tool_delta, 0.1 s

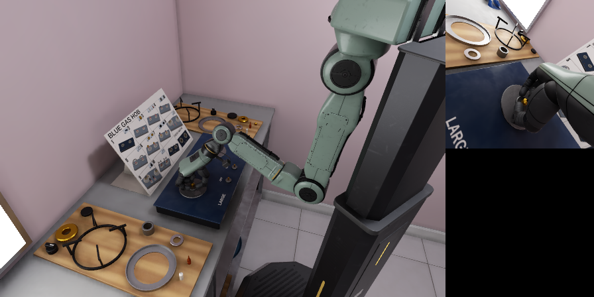R -105 797 791, 0 100 -1, -98 0 -20, 7, tips 22 37 129, 24 75 131, 8 52 89, -13 49 80. Base. Camera 865, 1 61 80, 100 -1 0

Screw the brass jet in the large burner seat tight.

R483492500500500500499t501501500i500500499m500500500r500500499 B500500501
